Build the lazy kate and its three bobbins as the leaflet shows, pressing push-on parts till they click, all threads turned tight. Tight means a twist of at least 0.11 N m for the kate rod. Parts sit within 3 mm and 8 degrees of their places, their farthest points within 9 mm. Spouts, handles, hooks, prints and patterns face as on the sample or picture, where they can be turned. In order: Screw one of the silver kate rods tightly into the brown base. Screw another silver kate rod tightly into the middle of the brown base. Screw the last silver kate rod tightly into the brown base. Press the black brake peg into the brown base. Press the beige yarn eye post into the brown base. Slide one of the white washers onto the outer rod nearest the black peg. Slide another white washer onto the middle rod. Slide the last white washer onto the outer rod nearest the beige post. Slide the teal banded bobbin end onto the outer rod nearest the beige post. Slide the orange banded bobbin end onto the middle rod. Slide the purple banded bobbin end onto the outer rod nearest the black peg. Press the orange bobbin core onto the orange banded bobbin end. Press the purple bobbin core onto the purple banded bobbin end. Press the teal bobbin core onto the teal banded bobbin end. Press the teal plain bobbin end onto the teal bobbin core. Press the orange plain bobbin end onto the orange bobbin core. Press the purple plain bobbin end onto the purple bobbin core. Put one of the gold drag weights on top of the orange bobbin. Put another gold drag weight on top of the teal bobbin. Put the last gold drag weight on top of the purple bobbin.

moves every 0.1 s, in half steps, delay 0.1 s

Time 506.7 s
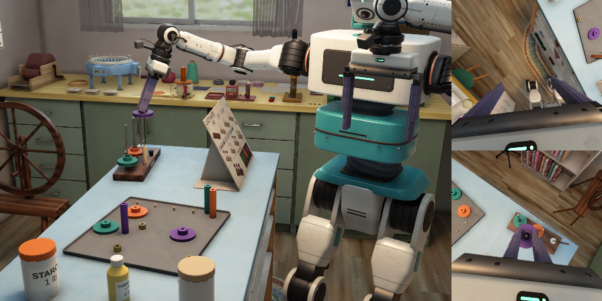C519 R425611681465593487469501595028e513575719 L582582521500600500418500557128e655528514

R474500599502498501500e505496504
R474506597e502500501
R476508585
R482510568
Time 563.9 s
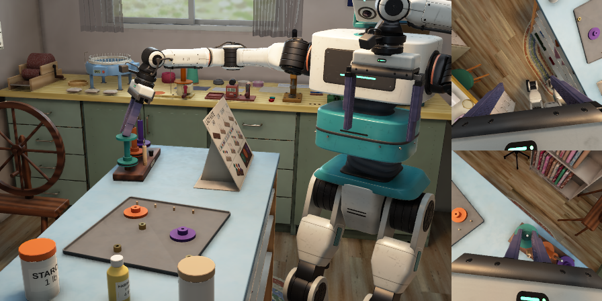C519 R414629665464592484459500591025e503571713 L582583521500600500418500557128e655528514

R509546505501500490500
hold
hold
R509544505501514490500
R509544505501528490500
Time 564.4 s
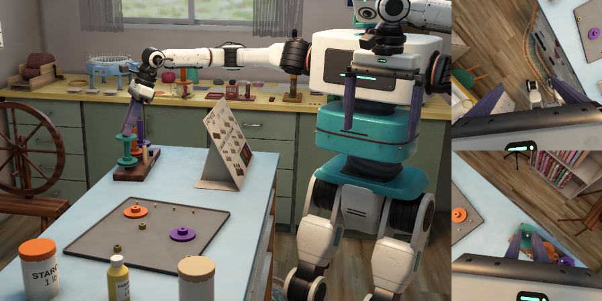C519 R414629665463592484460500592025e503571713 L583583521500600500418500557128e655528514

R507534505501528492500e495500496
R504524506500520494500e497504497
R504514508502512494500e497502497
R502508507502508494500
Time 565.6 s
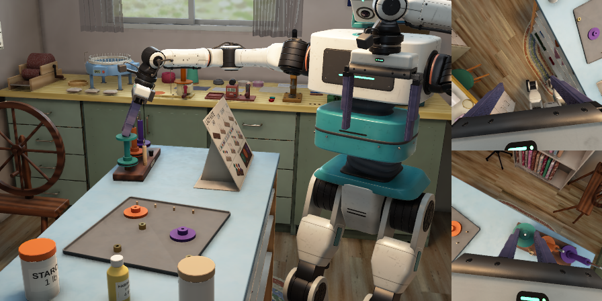C519 R414628666463593492480500598039e502571712 L581583522500600500418500557128e655528514

hold
hold
R500482500
R501460496
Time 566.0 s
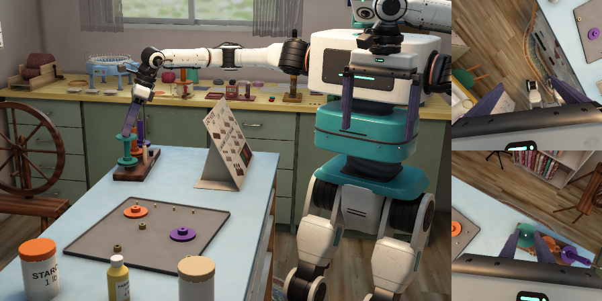C519 R414628666463593493480500598039e502571712 L581583522500600500418500557128e655528514

R506440483500498500500 L503500499
R508432465
R516460436
R523500411e469488472
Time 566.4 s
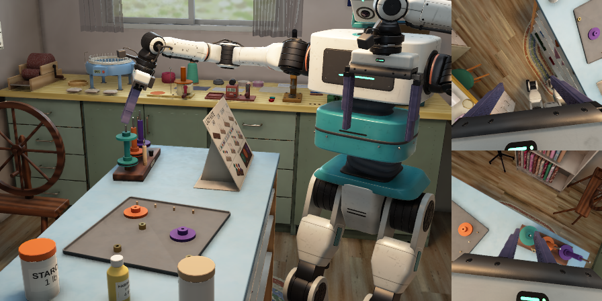C519 R415615660463592492479500598039e500569711 L582583521500600500418500557128e655528514

R524528402e468488470
R524540402500498500500e469486468
R524548407
R524552409498498499500
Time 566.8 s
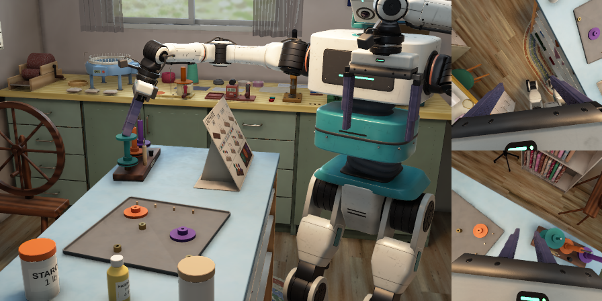C519 R421622639463593493478499598039e493566704 L582583521500600500418500557128e655528514

R522558412
R522558414
R522556412500498500500
R522556412
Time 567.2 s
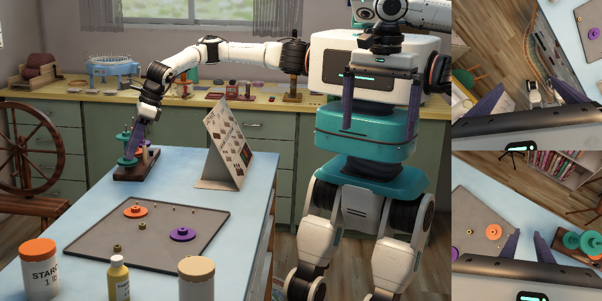C519 R426634619463593492478499598039e485562693 L582583521500600500418500557128e655528514

R523554411498498499500
R522550412e472490418
R519544422
R517534434
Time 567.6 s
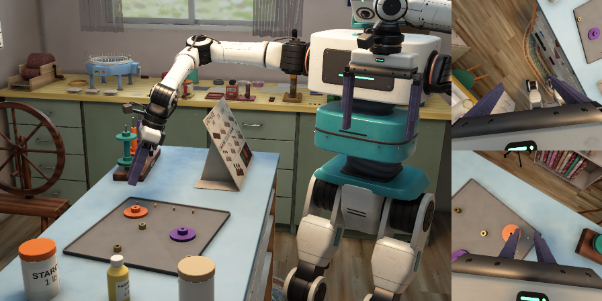C519 R431646599464593492477500597039e477560676 L582583521500600500418500557128e655528514

R514526454500498500500
R508516471
R504508482
R501504490
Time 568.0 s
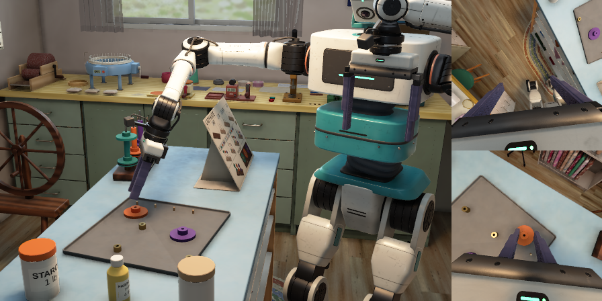C519 R433651590464593491476500597039e474560664 L582583521500600500418500557128e655528514

hold
hold
R500500500
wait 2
R500512500
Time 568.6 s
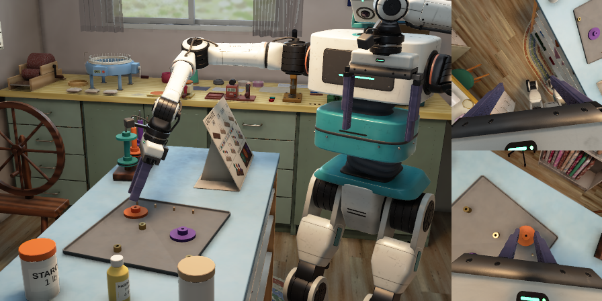C519 R433652589464593491476500597039e474561663 L582583521500600500418500557128e655528514

R500526500
R500534500
R499534502
R499528502
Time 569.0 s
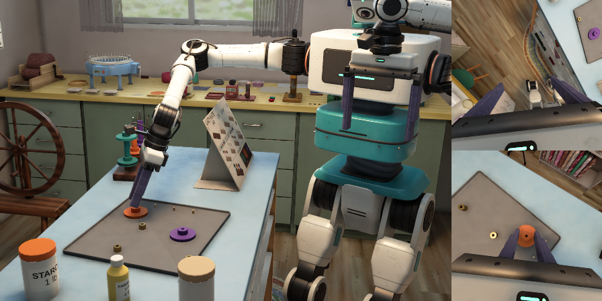C519 R433657589464593491476500597039e474562661 L582583521500600500418500557128e655528514

R502520501
R500512500
R500508500
hold
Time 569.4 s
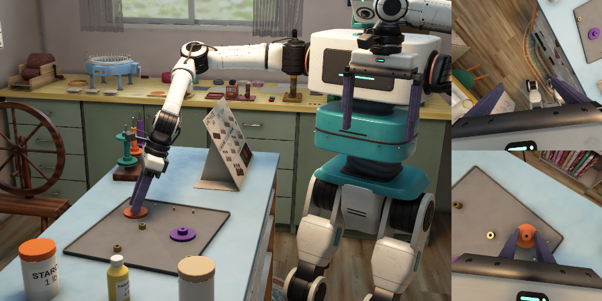C519 R433661589464593491476500597039e474564660 L582583521500600500418500557128e655528514

hold
R500500500500500500461
hold
hold
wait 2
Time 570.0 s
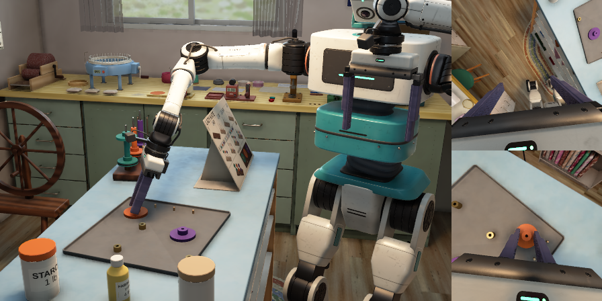C519 R434662589464593491476500597027e474564660 L582583521500600500418500557128e655528514

hold
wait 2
R500482500
R501460504
R503440522
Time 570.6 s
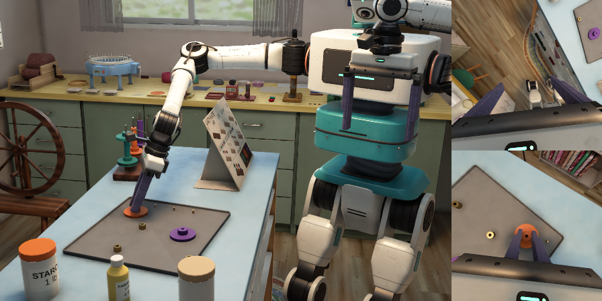C519 R434660589464593491476500597025e474564661 L582583521500600500418500557128e655528514

R504428542e512476562
R506434566
R511450584
R509458594
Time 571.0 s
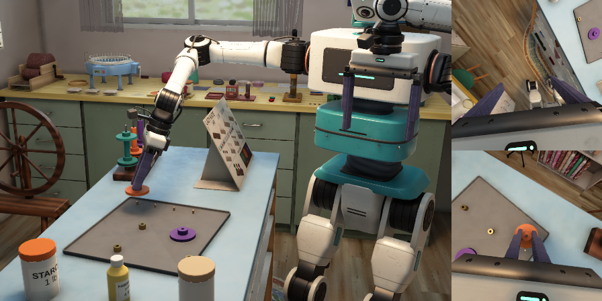C519 R434646598463593491476500597025e476560674 L582583521500600500418500557128e655528514

R505458595
R500458596
R498458595e556526581
R495458594e557530573
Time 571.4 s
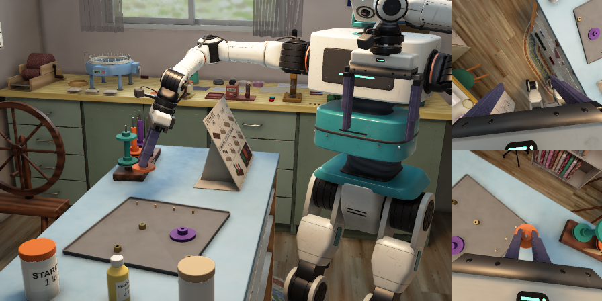C519 R436636620463593491476500597025e486562696 L582583521500600500418500557128e655528514

R490458594e555532560
R486456595
R483454591
R478454592
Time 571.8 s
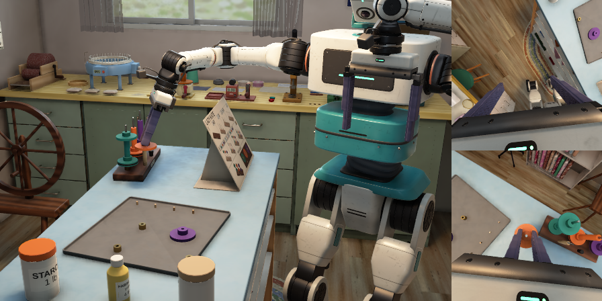C519 R434626641464593490476500597025e499569710 L582583521500600500418500557128e655528514

R474458591
R470464591e528512518
R465470594e519514511
R460478594e513510507
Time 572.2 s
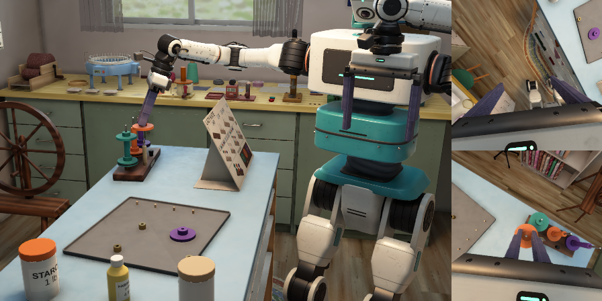C519 R428617661464593491476500597025e507572716 L582583521500600500418500557128e655528514

R457490591e507502505
R459496579e500500500
R467498565
R476500544
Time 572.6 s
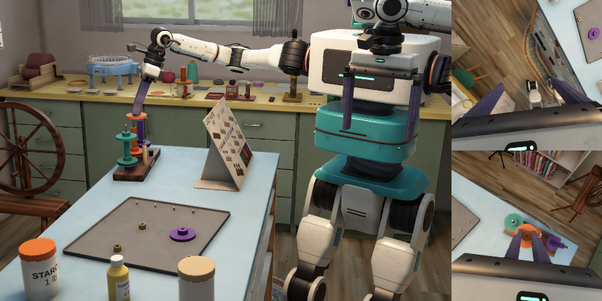C519 R419614681464593490476501597025e509574717 L582583521500600500418500557128e655528514

R486500529
R490498516
R495500509
R499500504
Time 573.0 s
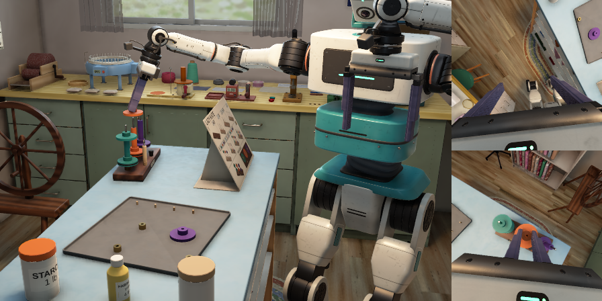C519 R416614689464593491476500597025e508573717 L582583521500600500418500557128e655528514

R499500502
hold
hold
hold
R500510500
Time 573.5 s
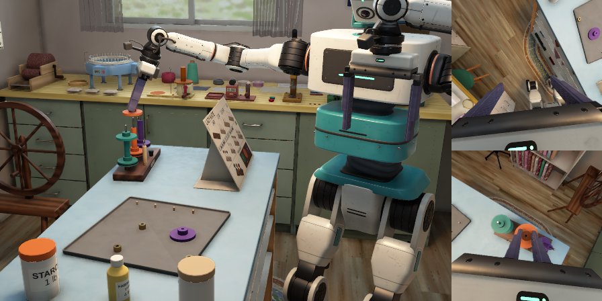C519 R415614689464593491476500597025e508573717 L582583521500600500418500557128e655528514

R499522502
R501526503
R501528503
R499534502
